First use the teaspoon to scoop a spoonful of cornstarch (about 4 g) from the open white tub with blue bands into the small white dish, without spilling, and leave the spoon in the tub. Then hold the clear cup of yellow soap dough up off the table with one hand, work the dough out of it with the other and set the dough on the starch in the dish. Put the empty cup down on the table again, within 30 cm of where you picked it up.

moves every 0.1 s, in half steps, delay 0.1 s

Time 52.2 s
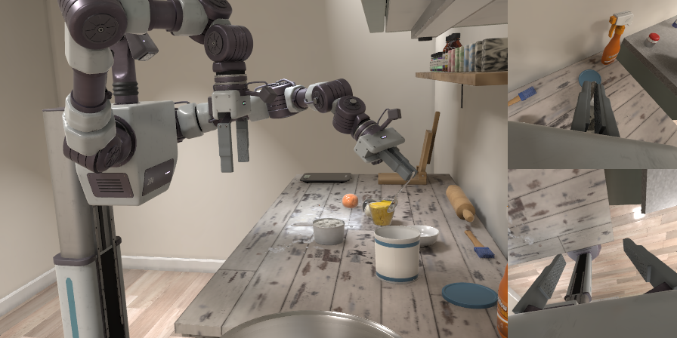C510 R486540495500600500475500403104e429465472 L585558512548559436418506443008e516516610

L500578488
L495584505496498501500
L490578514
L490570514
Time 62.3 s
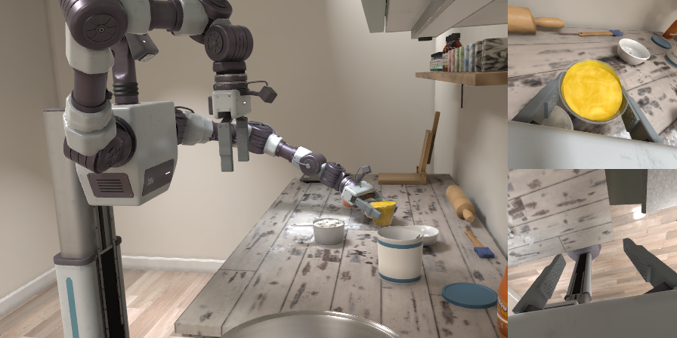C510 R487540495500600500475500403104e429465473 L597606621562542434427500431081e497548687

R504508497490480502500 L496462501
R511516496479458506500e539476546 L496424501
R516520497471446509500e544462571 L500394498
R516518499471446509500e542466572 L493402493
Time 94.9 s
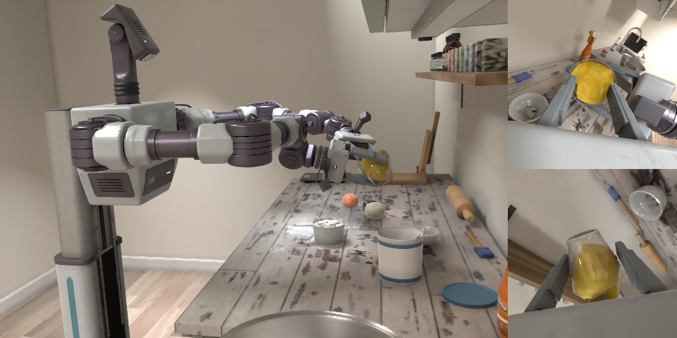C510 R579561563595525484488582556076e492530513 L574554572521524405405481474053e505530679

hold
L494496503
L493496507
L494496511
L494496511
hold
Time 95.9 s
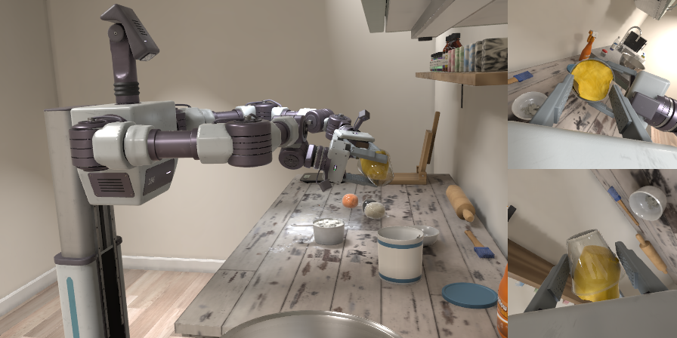C510 R579561563595525483488582556076e492530513 L573553574520525405405481475064e504529680

L496498501500500500512
hold
L496496501500500500520
L494498501
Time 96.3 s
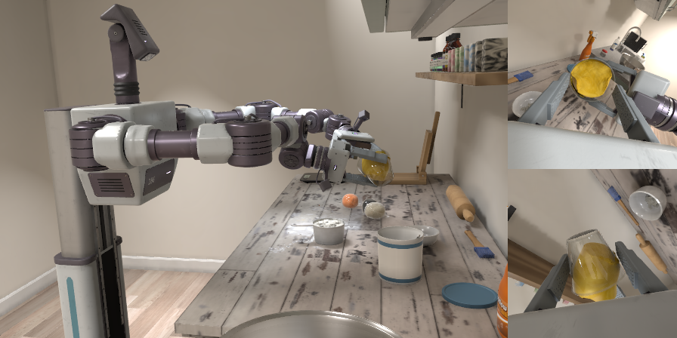C510 R579561563595525483488582556076e492530513 L573553575520524405405481475078e504530681

L494496503
hold
hold
hold
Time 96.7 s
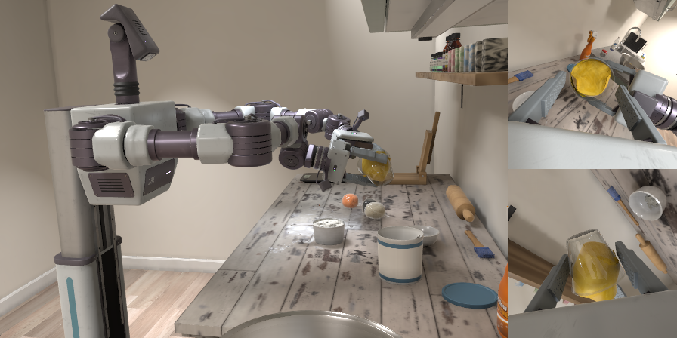C510 R579561563595525483488582556076e492530513 L573553576520524405405481475088e503530681

L499502492500498502500
L500506488499498504500
L501510486499498506500
L503508485499496508500
L503508485499496508500
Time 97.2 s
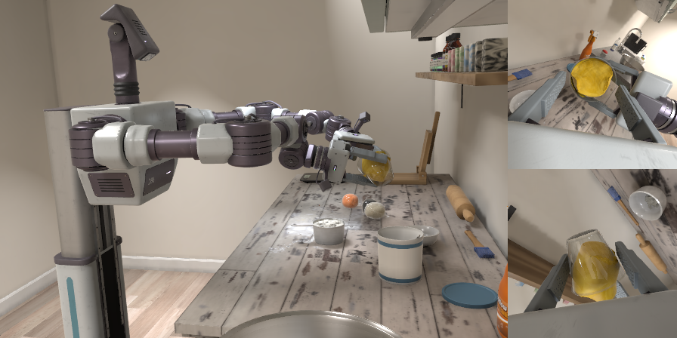C510 R579561563595525483488582556076e492530513 L574554573521525405406478474088e505531679

L501508486499496506500
hold
hold
hold
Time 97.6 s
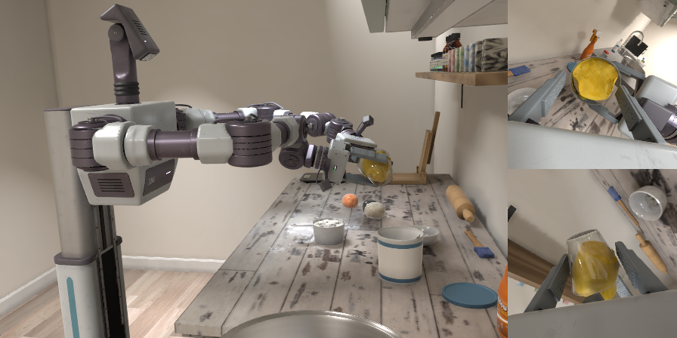C510 R579561563595525483488582556076e492530513 L574556571522525406408474472088e506531678

L496498499500500500460
L496498499500500500460
L495498497500500500460
L496498499500500500465
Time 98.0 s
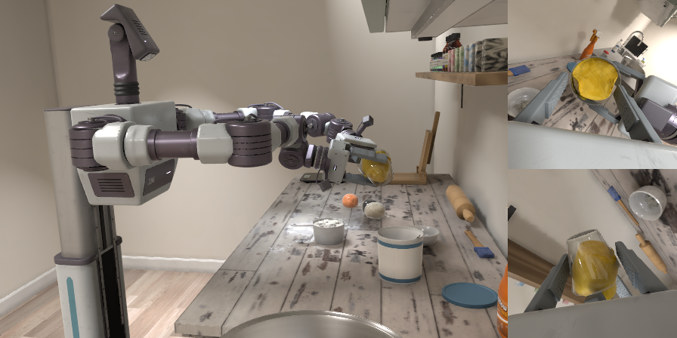C510 R579561563595525484488582556076e492530513 L574556571522525406408474472076e505531678

hold
hold
L498498498
hold
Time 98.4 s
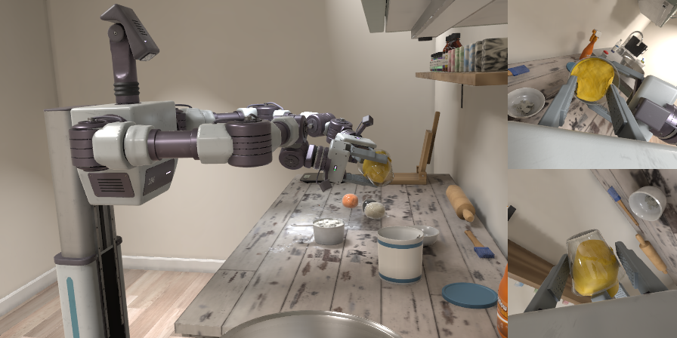C510 R579561563595525483488582556076e492530513 L574556571522524406408474472049e505532678

hold
L497500496
L495500495
L495500493
L495498493
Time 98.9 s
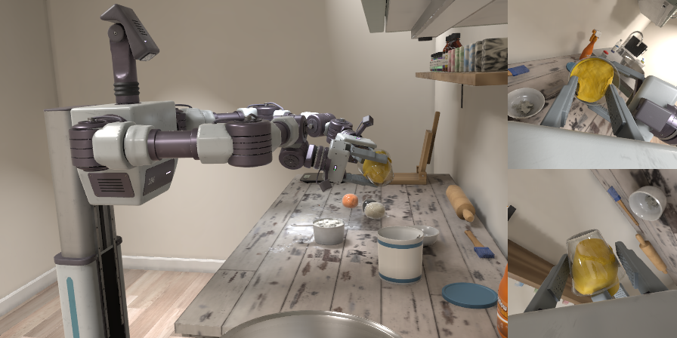C510 R579561563595525483488582556076e492530513 L574556571522524406408474472048e506532678

L497498493
L497500493
hold
hold
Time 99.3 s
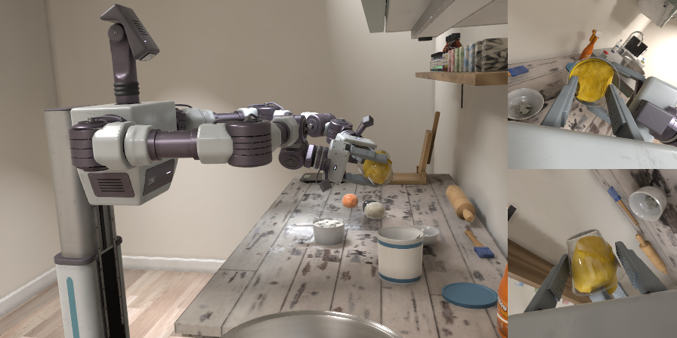C510 R579561563595525483488582556076e492530513 L574556570522525406408474472047e506532677

hold
L496498499
hold
L496498501498500500500
R495494497496500499500 L494496503496500499500
R495494497491500498500 L495496507491500498500
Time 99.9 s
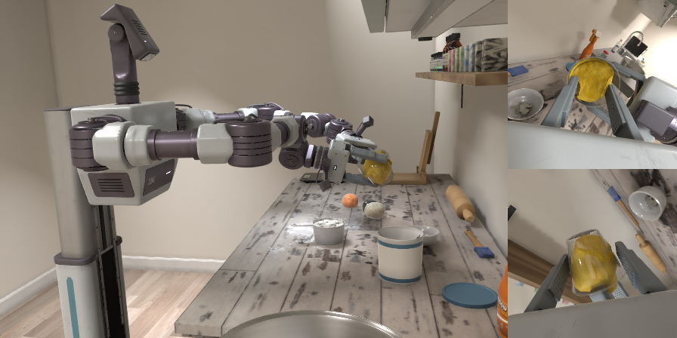C510 R579561563595525483488582556076e492530513 L574556570522524405408473472047e506532678

R495492497489500498500 L496494509489500498500
R495494497489500498500 L496496511487500498500
R495494497487500498500 L494494509487500498500
R495494497485500497500 L494498509485500497500
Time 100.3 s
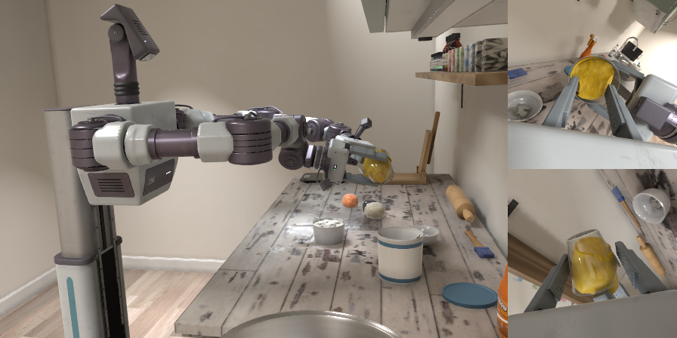C510 R579560563596523482489586550076e492529514 L574556572522516404407473474046e504536680

R495492497485500497500 L494496511485500497500
R495492497489500498500 L494498511487500498500
R495494497494502499500
hold
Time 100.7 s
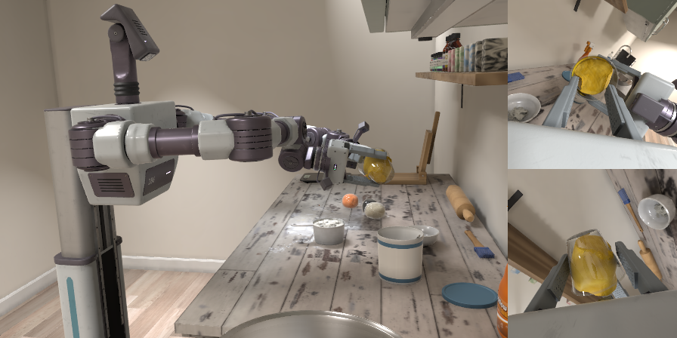C510 R579559563596519480490590542076e492528516 L573556575522507403407472476046e502540682

L497496496
hold
R496492499494500499500 L496498499496502499500
R495486497481500495500 L496498501489504498500
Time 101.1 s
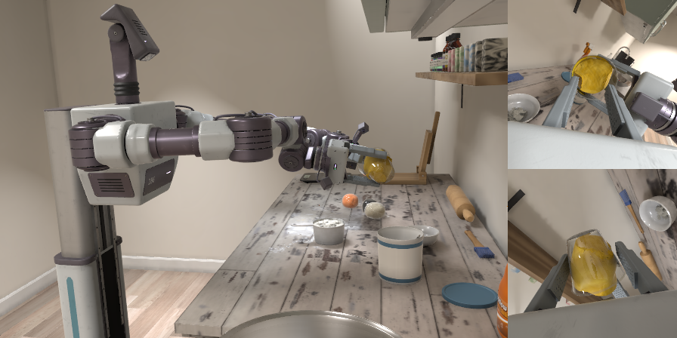C510 R579559562596519479491591541076e492528516 L573556574522507403407472477046e502541681

R495478497470500493500 L496500501483504497500
R496478499466500494500 L496500499481504497500
R496476499464502494500 L496500499479504498500
R494476499464502494500 L496500499479504496500
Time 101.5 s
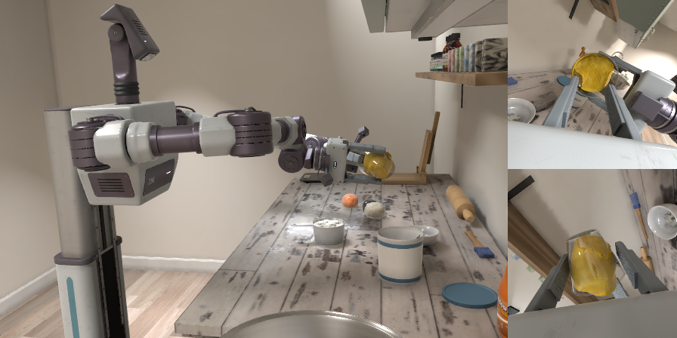C510 R579556562597511476494597521076e493525520 L573556575519495402406471483046e502547679

R494476501464500494500 L495500497479506496500
R494478501464500494500 L495500497481506495500
R494478501466500494500 L497498496481504495500
R492478503466500494500 L497498496481504495500
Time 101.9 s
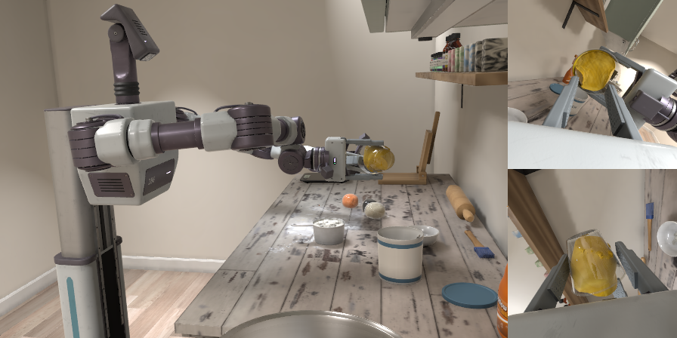C510 R579552563597502475498600499076e493523524 L573556575516483403405471490046e503553676

R493480505466500494500 L495496497481504495500
R493478507464500492500 L495494497479504494500
R493482505470502493500e498490521 L495494497483504495500
R493490503e498498511 L497496496491502498500
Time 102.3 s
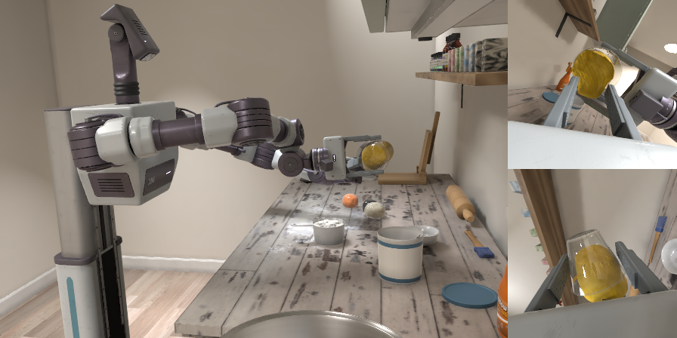C510 R579548564597490476503596472076e493520529 L573556574512467406403474497046e503563669

R494496499496500499500e499496504
hold
hold
L496496499
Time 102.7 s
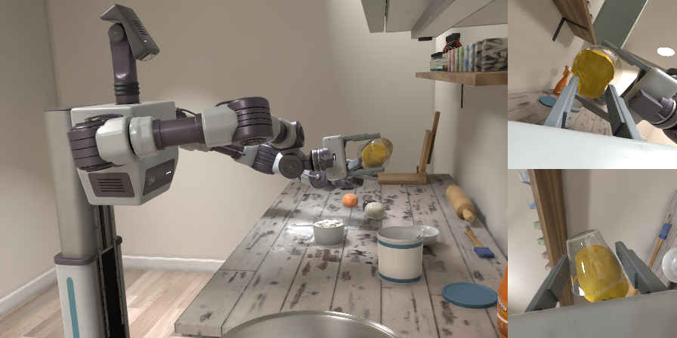C510 R579547564596488476504595468076e493520529 L573556574511465407403475498046e503564668

hold
R492498499
hold
hold
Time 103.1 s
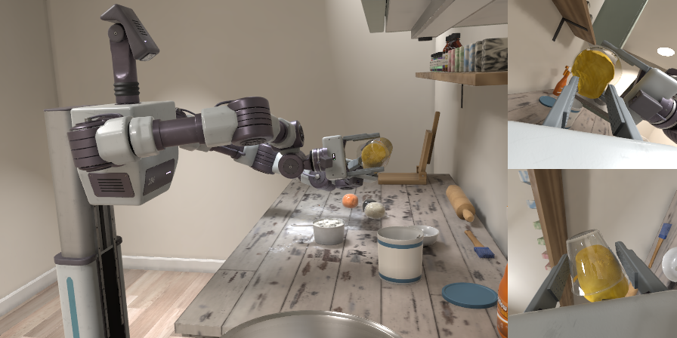C510 R578547564596488476504595468076e493521529 L573556574511465407403475498046e503564669

R494498499
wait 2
L496500501
L496502503
L497504507
L497504507
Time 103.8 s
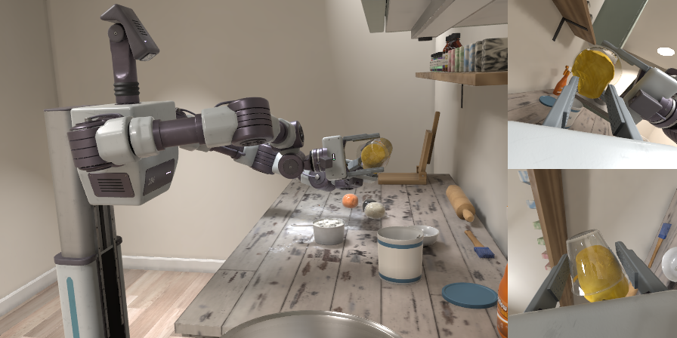C510 R578548564596488476504595468076e493521529 L573556575511465407403475498046e503564669

L497504507
L497504507
hold
R494498499 L496500501
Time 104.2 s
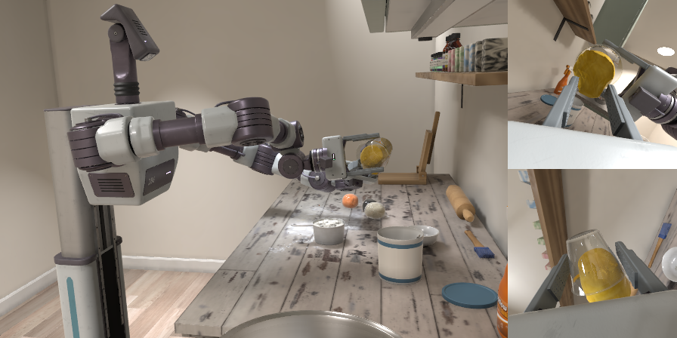C510 R578548564596488476504595468076e493521529 L573558577511465407403475498046e502565669

hold
hold
hold
R493502497511500502500 L496496499506498501500
R495506493521500504500 L496494499513498502500
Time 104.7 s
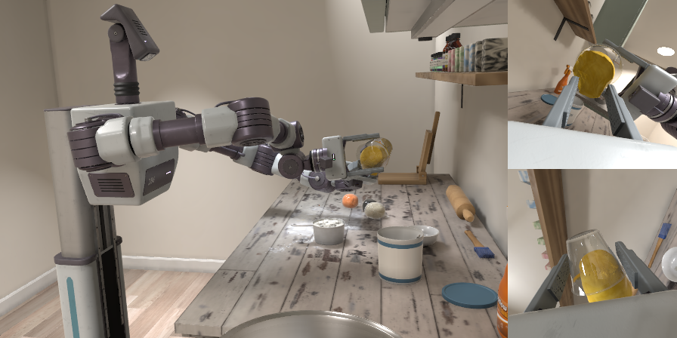C510 R578548564596489476503595470076e493521529 L573558577511467406403474497046e502564670

R494510491529500505500 L496494501519498503500
R494512491533500504500 L496494501521496504500
R495516493535498504500 L496494501523496506500
R495518495538498505500 L496494501525496505500
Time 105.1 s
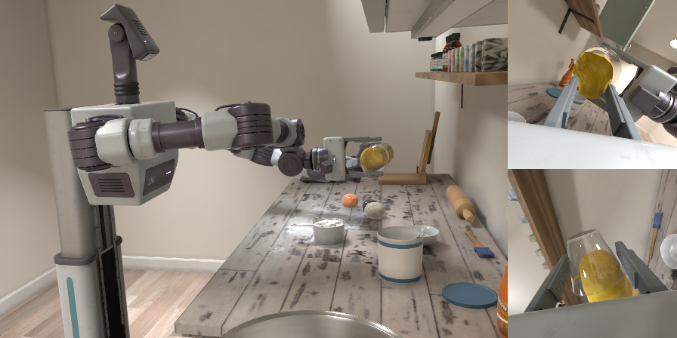C510 R579551563597498474499600492076e493523524 L573557577514480403404472491046e502555676

R495518495538500505500 L496494501525496505500
R495516495538500505500 L496494501525496503500
R495518497538500507500 L498494500525496503500
R496518499538500507500 L498494500527496503500
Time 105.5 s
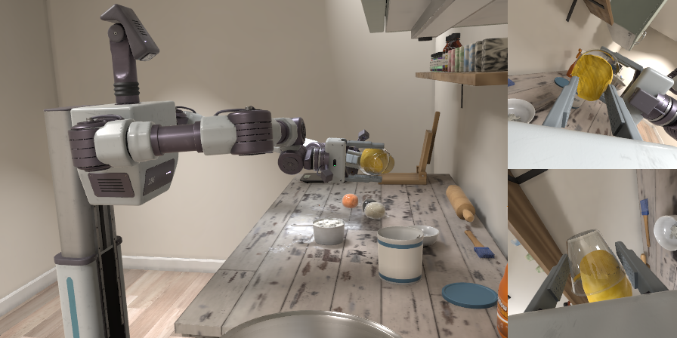C510 R579555562596510475495598518076e493526520 L573557578518498402406471484046e502545681

R494516499536500506500 L496494501525496503500
R492514501531498504500 L496494501521496504500
R494506499521500502500 L496496499513498502500
R496500499508500501500 L496498499506500501500
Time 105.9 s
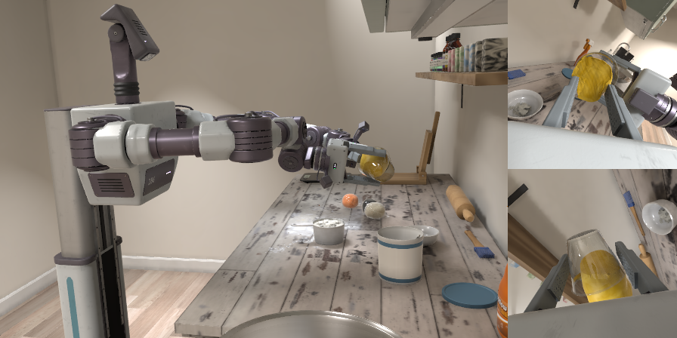C510 R579559562596518479491592538076e492529516 L573556578520512403407472477046e502538683

hold
hold
hold
R494500499508500501500 L498494498509500506514
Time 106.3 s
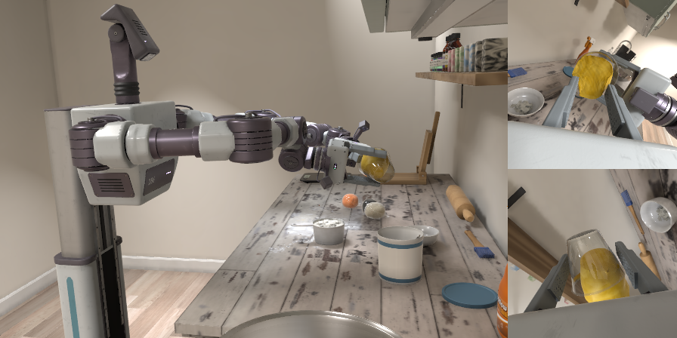C510 R579559562596519479491592539076e492529516 L573556578520513403407471477046e502537683

R494504499514500501500 L498492502519500515500
R494504499513500502500 L499492504517500517500
L497496505511500516500
L499496504506500511500
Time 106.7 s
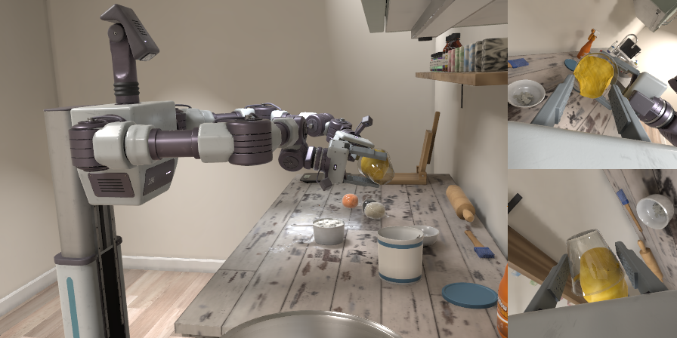C510 R579560562596521480490589545076e492530515 L573556579518525405410464474060e503531682

L498496502
hold
hold
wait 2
R496494499496500499500 L493498497497500493486
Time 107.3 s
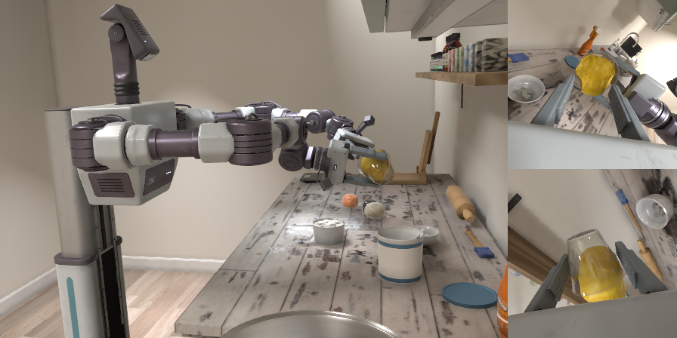C510 R579560563596521480490589545076e492530515 L574555579517526405411462474060e503530681

R496492499491500498500 L493500495494502487500
R495486497483500495500 L495504495487504484500
R495482497475500495500 L497506493481504483500
R495478497466500494500 L497506493475504486500
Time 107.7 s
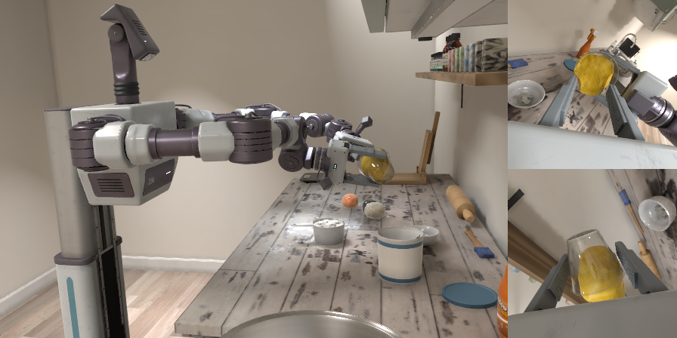C510 R579559562596517479492593537076e492528517 L573556579517519403408469478046e503536682

R496474499462502493500 L497504493472504491500
R494472499458502492500 L497502494470504493500
R494472501456502492500 L497504494469504496500
R494472501456500494500 L497502494468504494500
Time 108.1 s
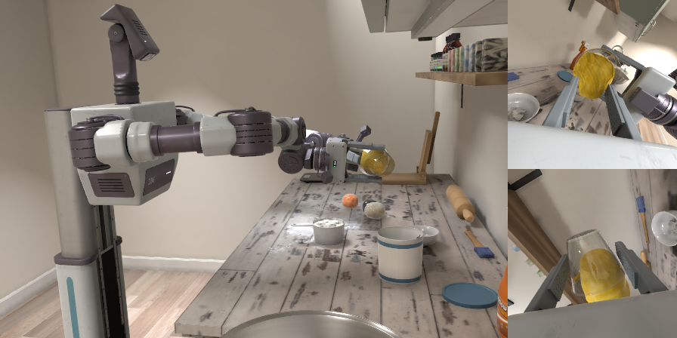C510 R579554562597506475496599510076e493525522 L573557578515498401405471486046e503547679

R493474503458500494500 L495500495466504494500
R493474505462500493500 L495498495468502494500
R493478507466500494500 L497498494473502495500
R493482505473500495500 L497498496477502494500
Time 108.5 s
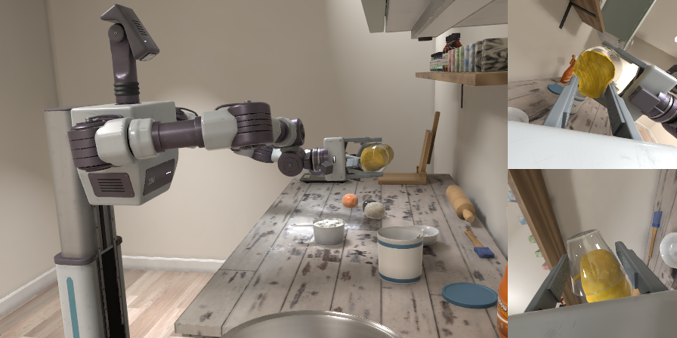C510 R579549563597494475501598481076e493521527 L573558577512476404404473495046e502560673

R493486503479500496500 L496502499481500495500
R493492503489500496500 L496504501487500498500
R494496501496500499500 L494502503
R494498499 L497500505
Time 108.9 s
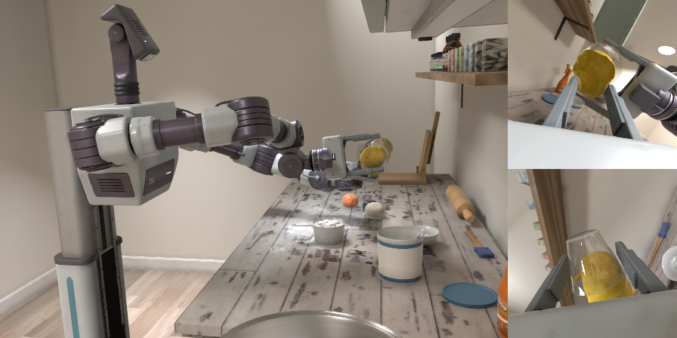C510 R578547564596488476504595468076e493520530 L573559578511465407403475498046e502566669

L494500503
hold
hold
hold
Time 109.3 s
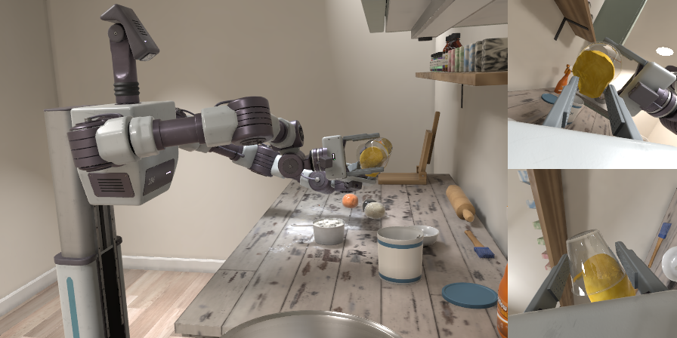C510 R578548564596489476503595468076e493520529 L573559578511465407403475498046e502566669

hold
R493502497510500500500 L496496499508498501500
R495508493521500502500 L496494501517498503500
R494512491531500504500 L496492503525498505500
R494514491536500506500 L496492503532498506500
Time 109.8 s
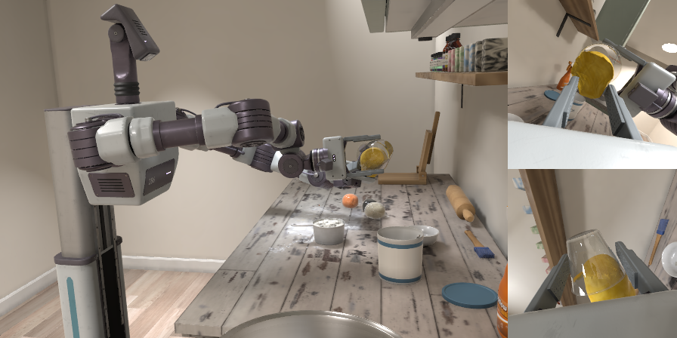C510 R579549563597493475501598480076e493522527 L573559579512474404404473495046e502560674

R495518493540498507500 L496492503534498506500
R495520493542498506500 L496492503536498506500
R495520495542500506500 L496492503536498506500
R495520497542500506500 L496490503536498506500
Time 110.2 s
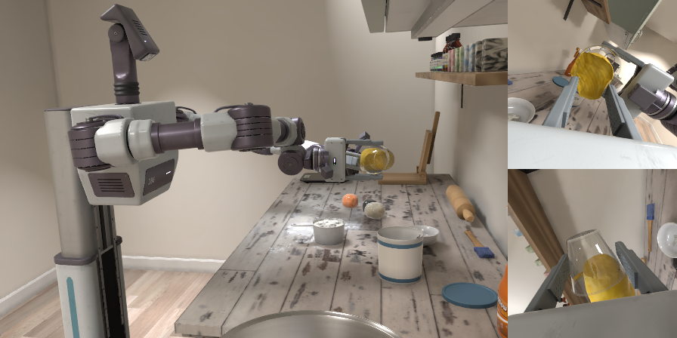C510 R579554562597506475496600508076e493525522 L573558580514498401405471487046e502545681

R494520499542500506500e499518474 L496492501536498506500
R494518499542500506500 L496492501536498506500
R494516499538498505500 L496492501533498504500
R494512501531498504500 L496492501527498503508e508442490
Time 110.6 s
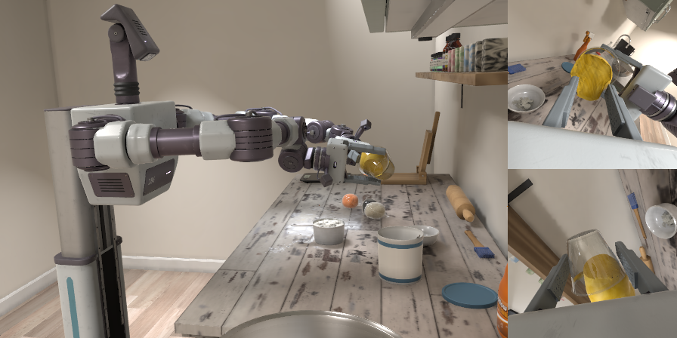C510 R579558562596516477492594533076e493528518 L573557580515519403406471480046e503535682

R494510503523500502500 L496492501521498502500e508456488
R494506501514500501500 L496494501513500502500
R494500499508500501500 L496496501506500501500
hold
